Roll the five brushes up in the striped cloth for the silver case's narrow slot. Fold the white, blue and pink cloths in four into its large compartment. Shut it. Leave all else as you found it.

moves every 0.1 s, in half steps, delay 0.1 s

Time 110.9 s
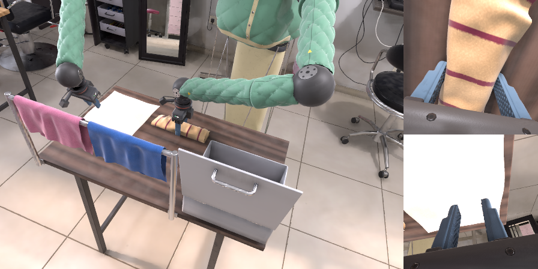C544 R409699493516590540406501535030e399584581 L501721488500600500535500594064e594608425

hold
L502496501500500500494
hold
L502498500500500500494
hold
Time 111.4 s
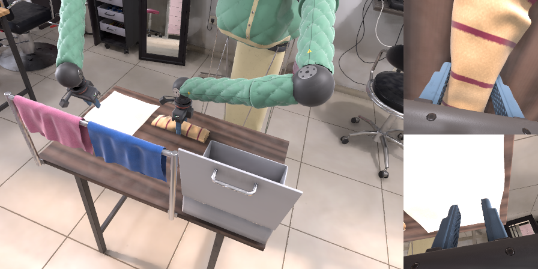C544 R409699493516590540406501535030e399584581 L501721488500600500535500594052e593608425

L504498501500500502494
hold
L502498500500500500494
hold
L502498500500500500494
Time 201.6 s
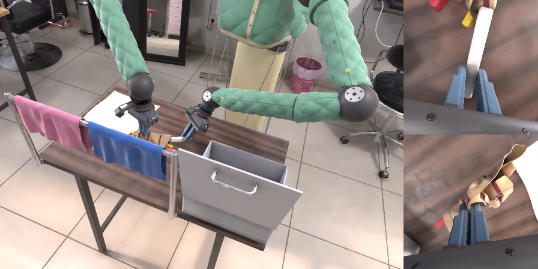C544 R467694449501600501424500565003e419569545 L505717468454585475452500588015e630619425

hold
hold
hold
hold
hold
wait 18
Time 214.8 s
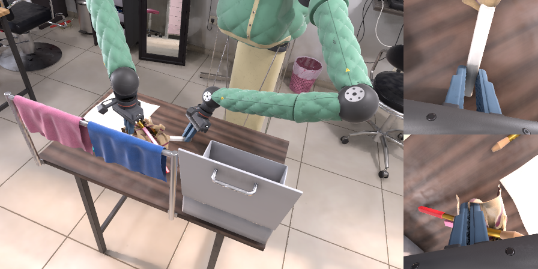C544 R455686443500600501424500565002e418567546 L506717469455586476452500588015e630619425

hold
hold
hold
hold
hold
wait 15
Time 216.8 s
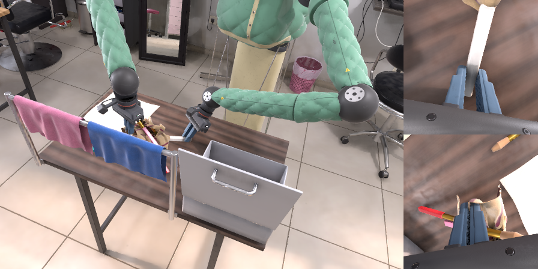C544 R455686443500600501424500565002e418567546 L506717469455586476452500588015e630619425

hold
hold
hold
hold
hold
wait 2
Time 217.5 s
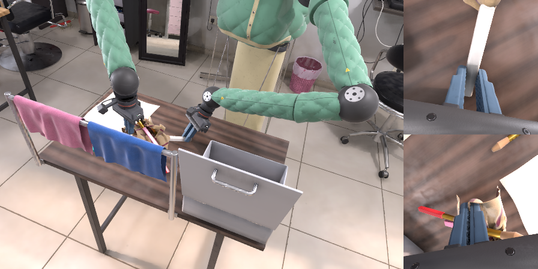C544 R455686443500600501424500565002e418567546 L506717469455586476452500588015e630619425

hold
hold
hold
hold
hold
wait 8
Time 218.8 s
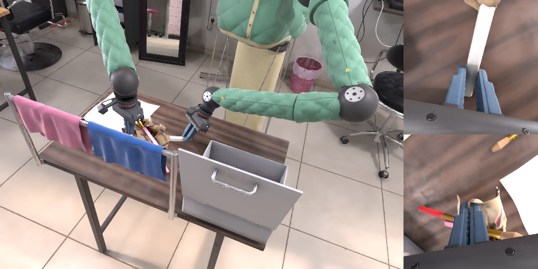C544 R455686443500600501424500565002e418567546 L506717469455586476452500588015e630619425

hold
hold
hold
hold
hold
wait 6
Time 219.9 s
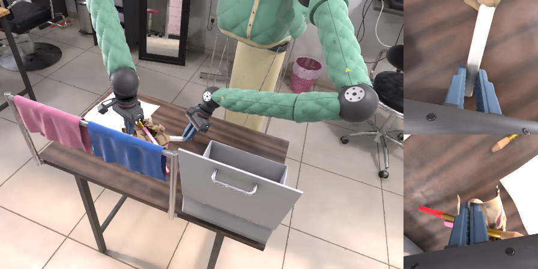C544 R455686443500600501424500565002e418567546 L506717469455586476452500588015e630619425

hold
hold
hold
hold
hold
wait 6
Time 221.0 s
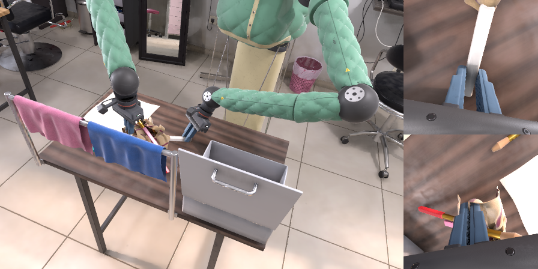C544 R455686443500600501424500565002e418567546 L506717469455586476452500588015e630619425

hold
hold
hold
hold
hold
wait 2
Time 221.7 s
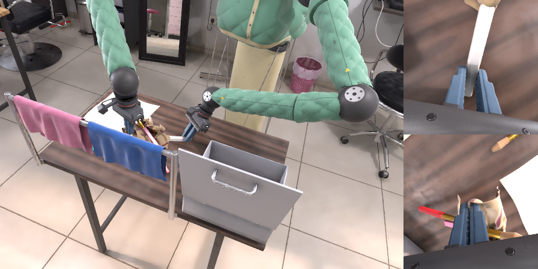C544 R455686443500600501424500565002e418567546 L506717469455586476452500588015e630619425

hold
hold
hold
hold
hold
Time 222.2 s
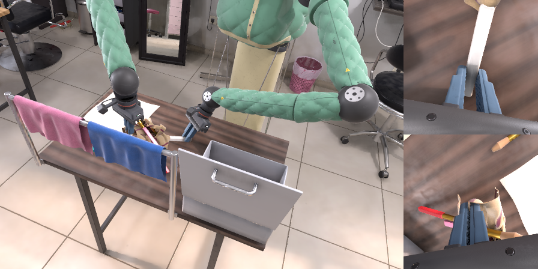C544 R455686443500600501424500565002e418567546 L506717469455586476452500588015e630619425

hold
hold
hold
hold
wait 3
R495492497498500500492
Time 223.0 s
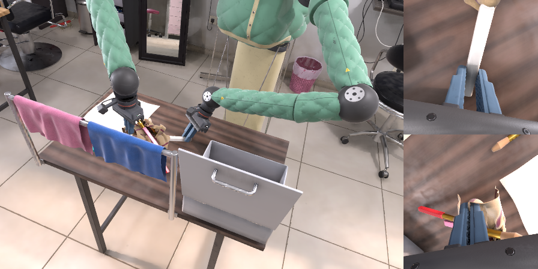C544 R455686443500600501424500565002e418567546 L506717469455586476452500588015e630619425

R491490496
R488488495
R489488497
hold
hold
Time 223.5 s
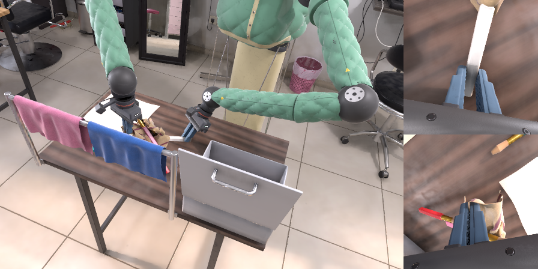C544 R454686442501600501424500565001e418567547 L505717469455586476452500588015e630619425

hold
hold
hold
hold
R493492496
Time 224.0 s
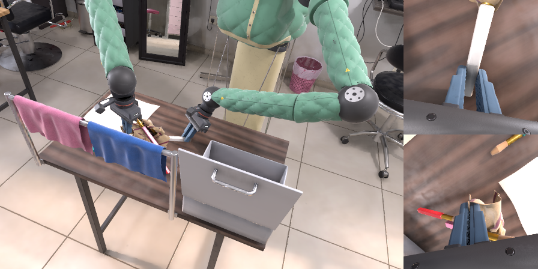C544 R454685442501600501424500565001e418567547 L505717469455586475452500588015e630619425

R488488495
R486488495
R486486495
hold
hold
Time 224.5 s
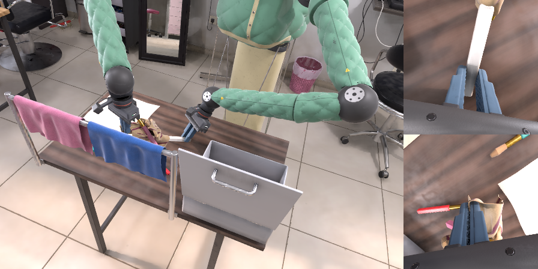C544 R452685441501600501424500565002e418568547 L505717468455586475451499587015e630619425

hold
hold
hold
hold
R488488495
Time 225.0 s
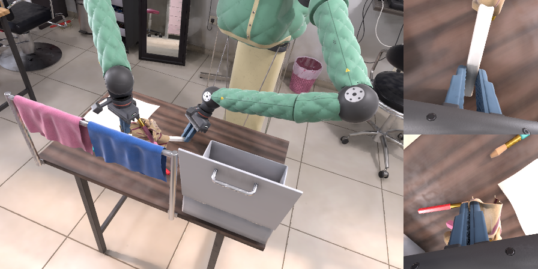C544 R452685441501600501424500565002e417568547 L505717468455586475451499587015e630619425

R486486493
R483486492
R483484492
hold
hold
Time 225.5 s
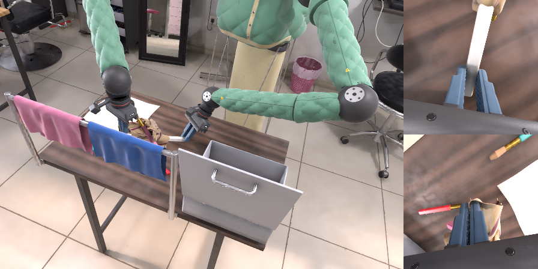C544 R451684440502600501424500565002e417568547 L505717468454585475451499587015e630619425

hold
hold
hold
hold
R484486494
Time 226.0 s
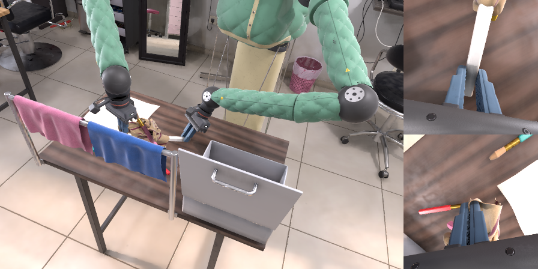C544 R451684440502600501424500565002e417568547 L505717468454585475451499587015e630619425

R480482493
R479480491
R479480489
hold
hold
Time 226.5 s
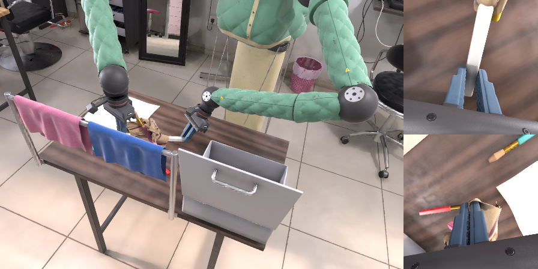C544 R449683439502600502424500565001e417568547 L504716468454585475451499587015e630619425

hold
hold
hold
hold
R482482492
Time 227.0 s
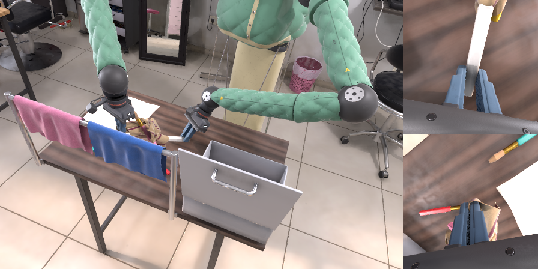C544 R449683439502600502424501565001e417568547 L504716468454585475451499587015e630619425

R477480489
R477478489e509500487
R477478489
R479478489
hold
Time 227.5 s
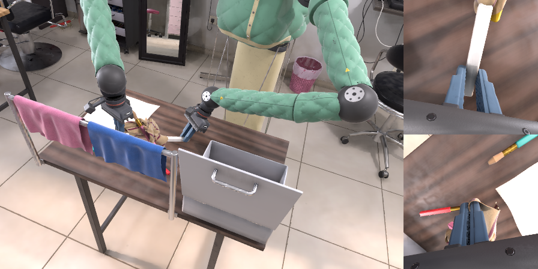C544 R448682439503600502424501565001e417568547 L504716468454585475451499587015e630619425

hold
hold
hold
hold
hold
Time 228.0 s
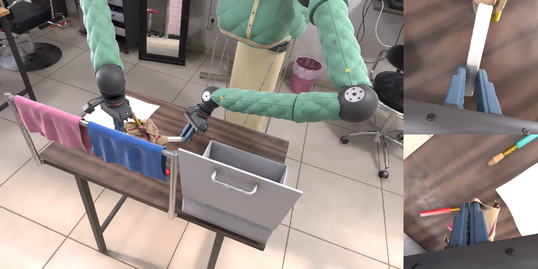C544 R448682438503600502424501565001e417568547 L504716468454585475451499587015e630619425

hold
hold
hold
hold
hold
